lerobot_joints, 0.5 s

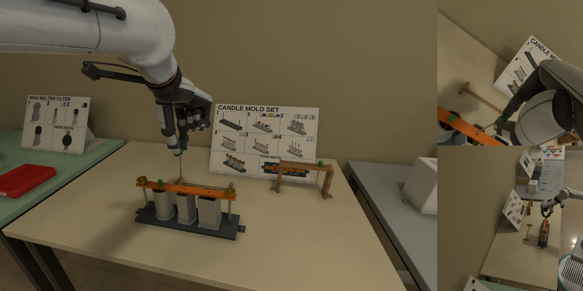R joints -3 -24 117 -3 56 -34, 498 84 262, 5 2 -100, 95 30 5, 0, tips 30 50 175, 23 79 178, 9 65 88, -15 61 79, -32 60 72. Torso joints 371. Base. Camera 146 -242 495, 77 47 -44, 51 -86 -2
{"j1.pos": -3.4, "j2.pos": -23.6, "j3.pos": 116.9, "j4.pos": -2.8, "j5.pos": 56.4, "j6.pos": -34.2, "grip.pos": 0, "thumb_x.pos": 29.7, "thumb_y.pos": 50.3, "thumb_z.pos": 175.5, "index_x.pos": 22.9, "index_y.pos": 78.6, "index_z.pos": 178.0, "middle_x.pos": 9.1, "middle_y.pos": 64.6, "middle_z.pos": 88.5, "ring_x.pos": -14.7, "ring_y.pos": 61.4, "ring_z.pos": 79.0, "little_x.pos": -31.6, "little_y.pos": 59.6, "little_z.pos": 71.8, "t1.pos": 370.9, "forward.pos": 0.0, "left.pos": 0.0, "turn_left.pos": 0.0}

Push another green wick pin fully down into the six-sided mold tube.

{"j1.pos": -7.4, "j2.pos": -25.3, "j3.pos": 118.7, "j4.pos": -9.0, "j5.pos": 53.0, "j6.pos": -28.0, "grip.pos": 0, "thumb_x.pos": 25.5, "thumb_y.pos": 72.8, "thumb_z.pos": 167.5, "index_x.pos": 28.0, "index_y.pos": 53.8, "index_z.pos": 167.3, "middle_x.pos": 9.0, "middle_y.pos": 64.1, "middle_z.pos": 88.8, "ring_x.pos": -14.2, "ring_y.pos": 60.8, "ring_z.pos": 79.4, "little_x.pos": -30.8, "little_y.pos": 59.5, "little_z.pos": 72.1, "t1.pos": 370.9, "forward.pos": 0.0, "left.pos": 0.1, "turn_left.pos": 0.0}
